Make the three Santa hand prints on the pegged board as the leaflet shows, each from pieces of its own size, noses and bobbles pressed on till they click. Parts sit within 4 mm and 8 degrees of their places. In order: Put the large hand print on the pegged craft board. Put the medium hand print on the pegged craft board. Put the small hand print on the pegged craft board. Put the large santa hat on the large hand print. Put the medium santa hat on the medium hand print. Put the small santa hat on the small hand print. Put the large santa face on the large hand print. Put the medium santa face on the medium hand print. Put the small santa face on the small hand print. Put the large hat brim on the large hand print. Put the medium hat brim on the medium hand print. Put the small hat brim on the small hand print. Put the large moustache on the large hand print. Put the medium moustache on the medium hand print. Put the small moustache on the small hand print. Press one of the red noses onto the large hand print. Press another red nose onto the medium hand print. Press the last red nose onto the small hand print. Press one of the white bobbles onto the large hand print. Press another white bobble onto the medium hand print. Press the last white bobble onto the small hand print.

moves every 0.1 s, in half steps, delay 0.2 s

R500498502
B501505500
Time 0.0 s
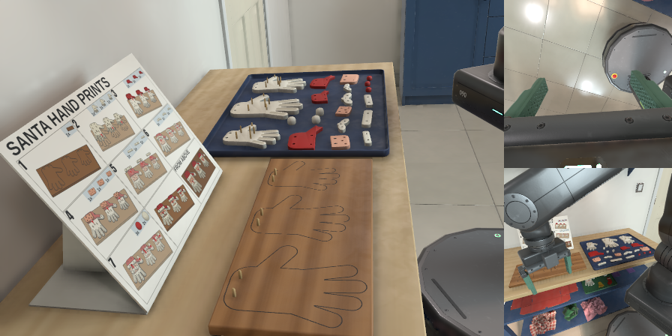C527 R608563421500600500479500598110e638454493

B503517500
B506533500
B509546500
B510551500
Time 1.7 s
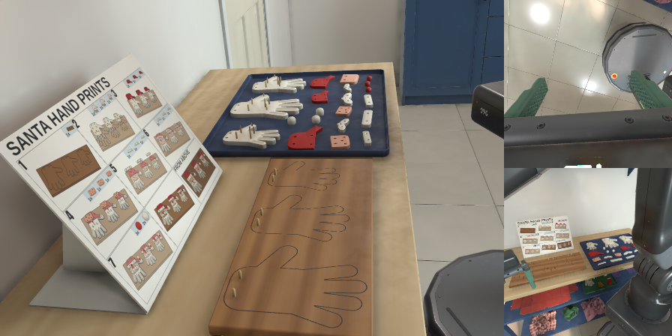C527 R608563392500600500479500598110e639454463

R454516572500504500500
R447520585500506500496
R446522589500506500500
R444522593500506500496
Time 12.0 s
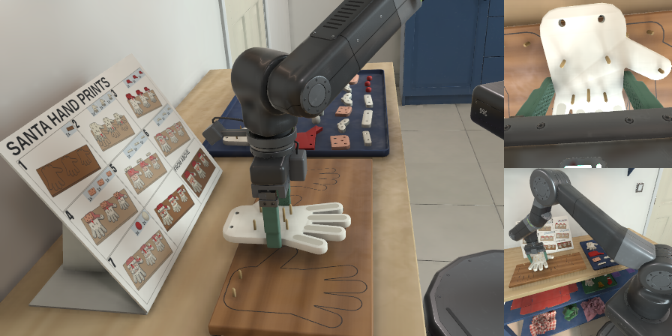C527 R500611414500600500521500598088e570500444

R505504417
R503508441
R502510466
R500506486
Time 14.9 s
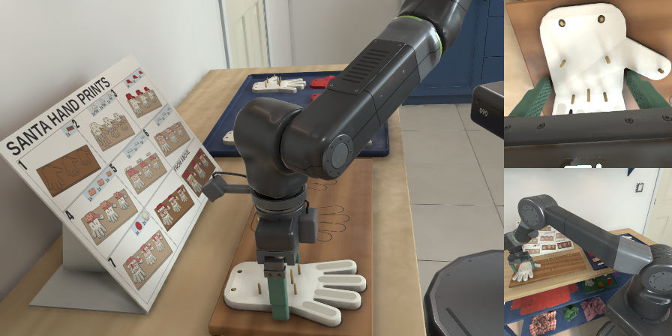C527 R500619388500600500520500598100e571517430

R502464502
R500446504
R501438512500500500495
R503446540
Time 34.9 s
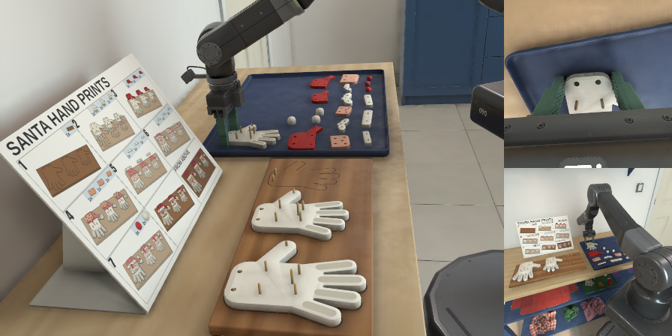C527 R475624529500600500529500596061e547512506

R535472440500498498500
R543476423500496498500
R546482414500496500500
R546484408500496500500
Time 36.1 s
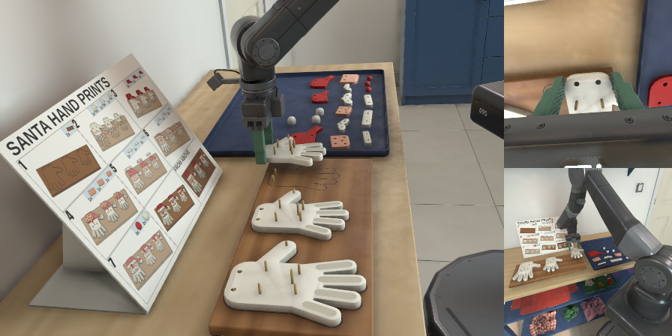C527 R496613480500600500522500597061e562490479

R512508468
R507508487
hold
hold
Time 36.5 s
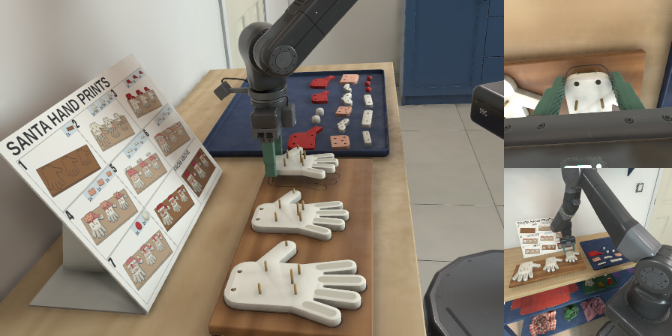C527 R500614470500600500521500598061e564489473

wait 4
R500498502
hold
R502498502
hold
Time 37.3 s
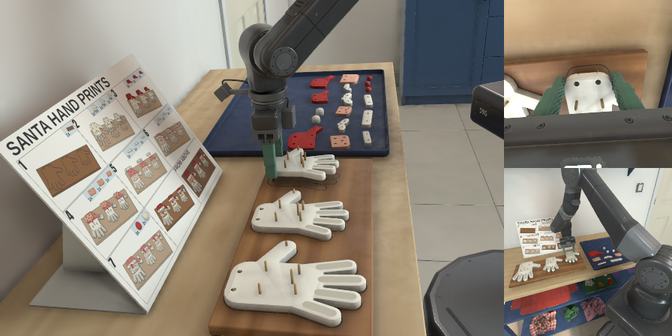C527 R500615470500600500521500598061e564489472

hold
R502506500
R502516502
R502522502
R502520502
R502510500
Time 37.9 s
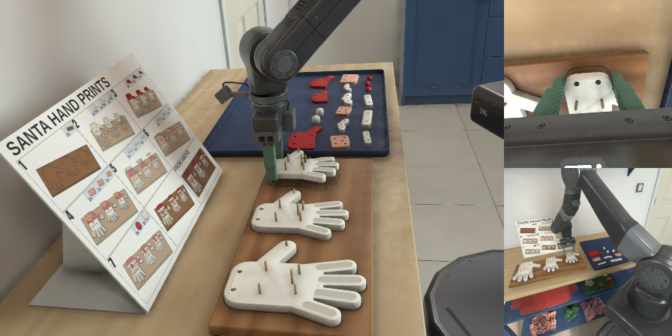C527 R500617470500600500521500598061e563490472

R502502500
hold
hold
R502498502500500500512
hold
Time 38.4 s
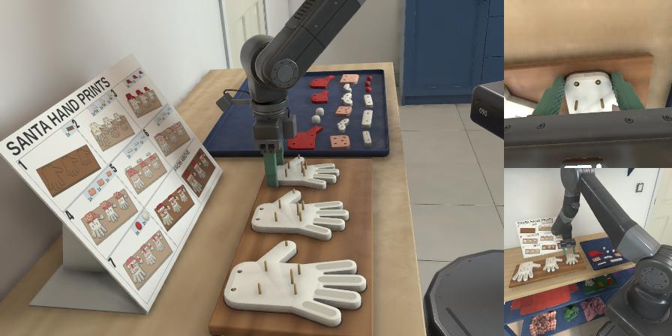C527 R500620470500600500521500598061e562492472

hold
hold
R502492500
R502478500
R505464509500500500521
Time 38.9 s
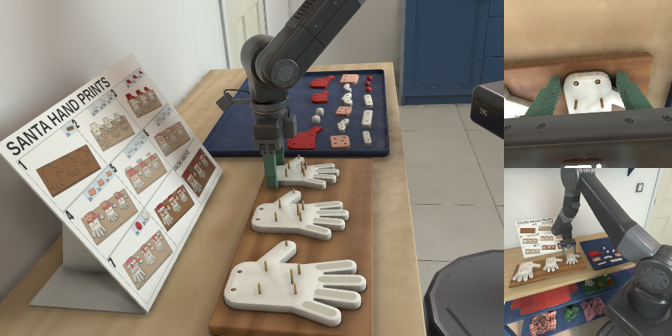C527 R500620470500600500521500598073e562492472

R511454529
R518460554498498500500
R525476578498496500500
R531494591500496500500
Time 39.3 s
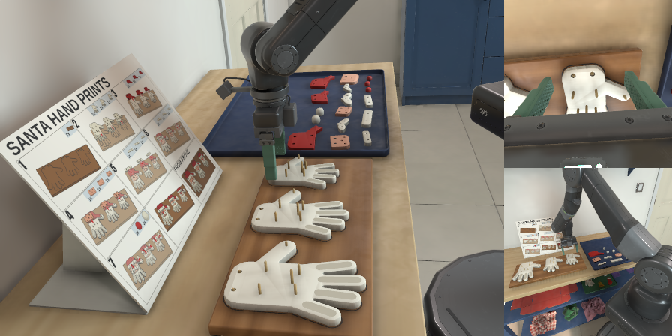C527 R501613472500600500521500598094e565487474

R533504595
R533508595502496500500
R533512593
R532516587500498500500
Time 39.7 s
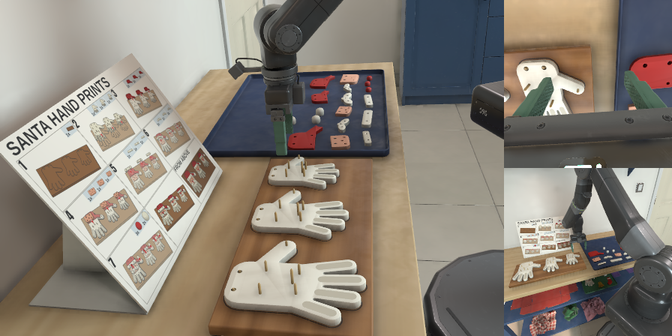C527 R507611491500600499519501598094e568482485

R527518577500498500500
R521520562
R515520539502498500500
R508514519
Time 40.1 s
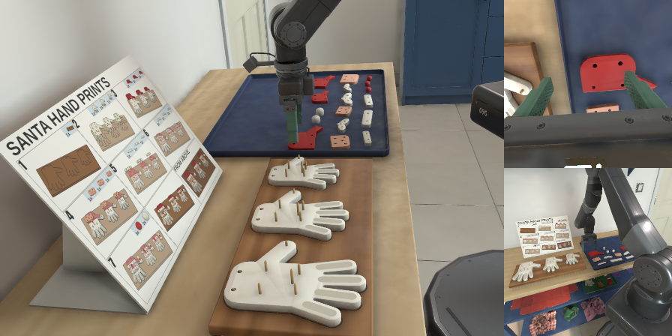C527 R513614510500600499516501599094e567481495

R505506506
hold
hold
hold
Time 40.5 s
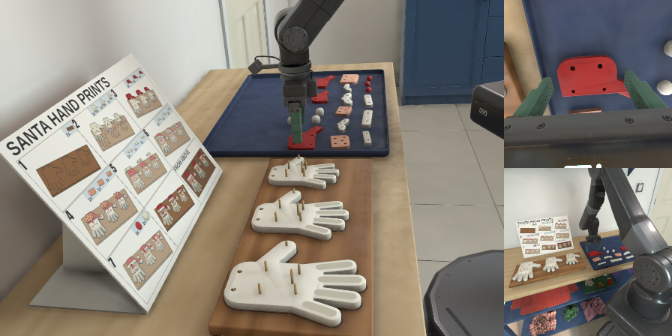C527 R515618515500600500515500599094e566483498

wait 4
R500510498
R500522498
R502526500
R502524500
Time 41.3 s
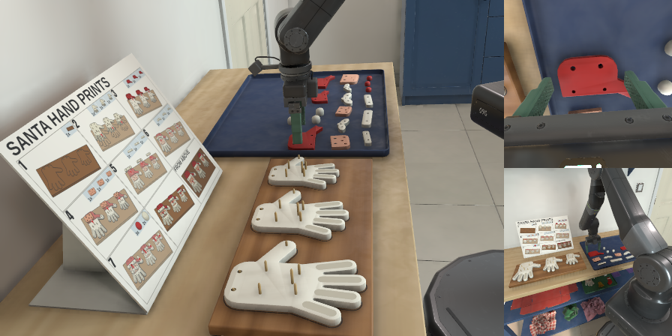C527 R515618515500600500515500599094e565484498

R502514500
hold
hold
R502498500500500500496
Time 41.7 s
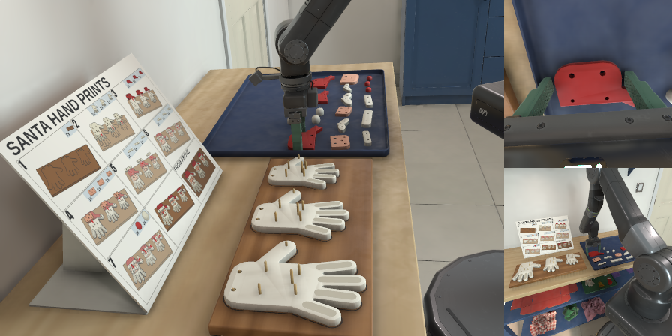C527 R515623515500600500515500599094e563487498

hold
hold
R502498500500500500496
hold
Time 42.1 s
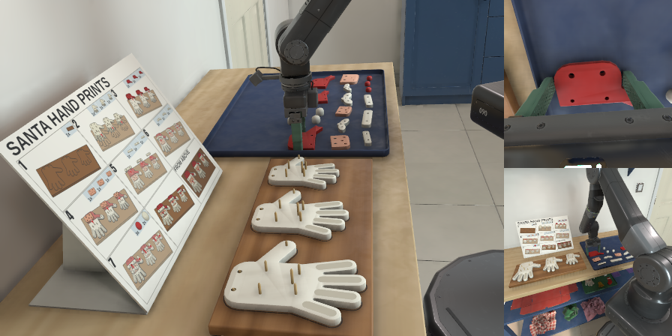C527 R515623515500600500515500599090e563487498

R502498500500500500496
hold
R500498498500500500496
hold
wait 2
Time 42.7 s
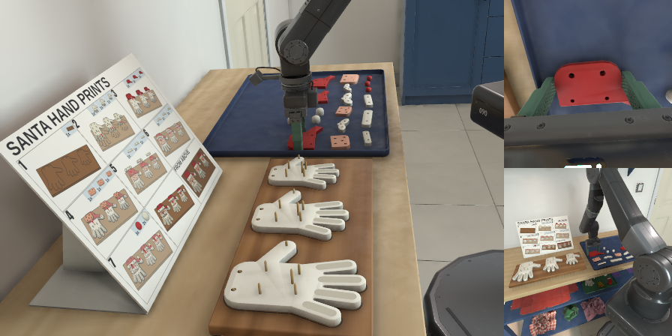C527 R515623515500600500515500599086e562487498

R502482500
R502464496
R497452476
R490450449
R483458423
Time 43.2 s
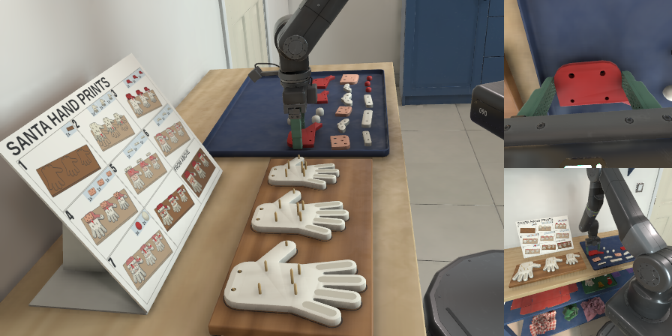C527 R515621515500600500515500599086e564485498

R481468404500502500500
R480476396
R478478394
R478482394
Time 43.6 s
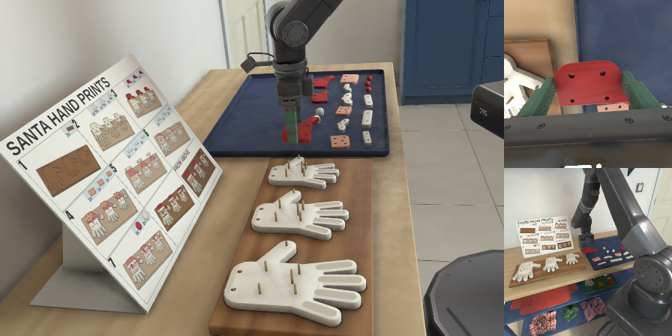C527 R512611499500600500516499599086e569480489

R475486392498502500500
R475490392
R478494394
R478496394
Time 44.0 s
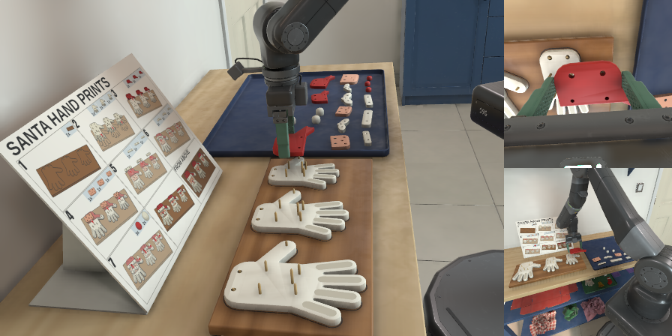C527 R506607476500600500517500599086e570482477

R477498392
R475500392500502502500
R476500394
R478498394498502500500
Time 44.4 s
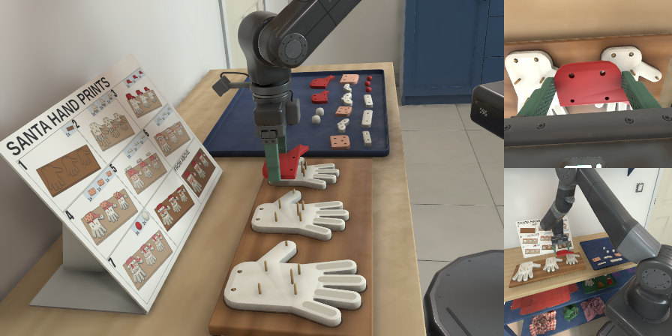C527 R501607453500600500517500598086e569487464

R478498394
R478500394
R476500394
R476500394500502500500
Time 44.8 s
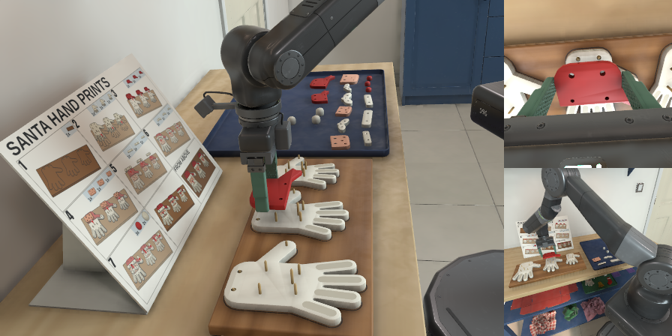C527 R495607429500600500519500598086e568496452

R478500396
R479502404
R480506416
R487512441498502502500
